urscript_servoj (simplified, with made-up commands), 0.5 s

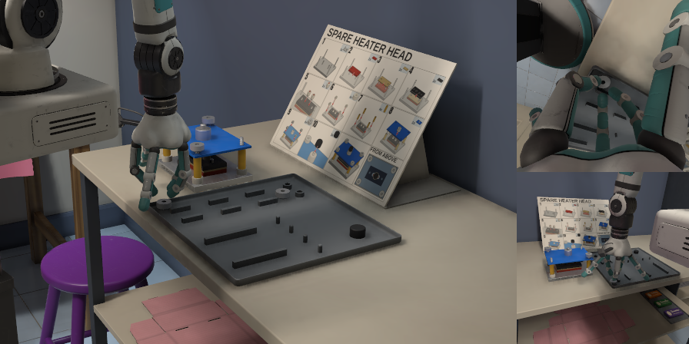R joints -16 35 137 0 8 50, 379 94 45, 0 0 -100, 83 -56 0, 19, tips 0 -18 147, 111 -36 131, 10 14 147, -10 14 147, -113 -37 129. Torso joints 779. Base. Camera -484 -1125 645, 63 69 -36, 74 -67 1
servoj([-0.2837, 0.6169, 2.3849, 0.0077, 0.1373, 0.8741])
rq_move(224)
set_thumb([0.000, -0.018, 0.147])
set_index([0.111, -0.036, 0.131])
set_middle([0.010, 0.014, 0.147])
set_ring([-0.010, 0.014, 0.147])
set_little([-0.113, -0.037, 0.129])
set_torso([0.779])
set_base([0.000, 0.000, 0.0000])

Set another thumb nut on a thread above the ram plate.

servoj([-0.2758, 0.6710, 2.3535, -0.0026, 0.1168, 0.8819])
rq_move(223)
set_index([0.114, -0.037, 0.128])
set_ring([-0.011, 0.014, 0.147])
